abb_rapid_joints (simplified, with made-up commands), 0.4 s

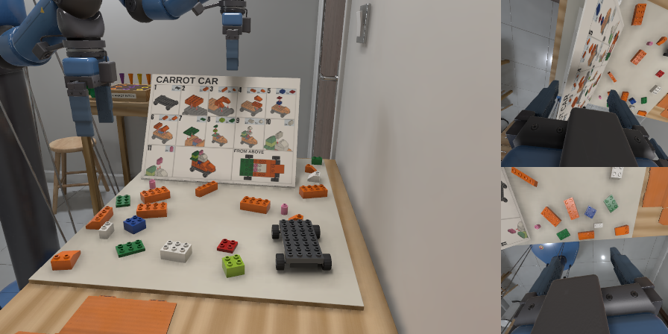R joints 36 -9 123 0 -114 -36, 310 -385 224, 0 0 -100, 0 -100 0, 94. L joints -31 40 70 0 -110 31, 567 -81 312, 0 0 -100, 0 -100 0, 94. Torso joints 831. Base. Camera 594 -1065 396, 2 93 -36, 100 -2 1
T_ROB_R: MoveAbsJ [36.3,-8.7,122.8,0.0,-114.1,-36.3], v10, fine, tool0;
T_ROB_R: g_MoveTo 94.0;
T_ROB_L: MoveAbsJ [-31.4,39.8,70.2,0.0,-110.0,31.4], v10, fine, tool0;
T_ROB_L: g_MoveTo 94.0;
Set_torso [831.0];
Set_base [0.0,0.0,0.0];

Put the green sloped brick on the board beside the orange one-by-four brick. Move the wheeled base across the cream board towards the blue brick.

T_ROB_R: MoveAbsJ [36.3,-8.7,122.8,0.0,-114.1,-36.4], v60, fine, tool0;
T_ROB_L: MoveAbsJ [-31.4,39.8,70.4,0.0,-110.1,31.4], v80, fine, tool0;
Set_base [12.1,-14.1,-0.9];
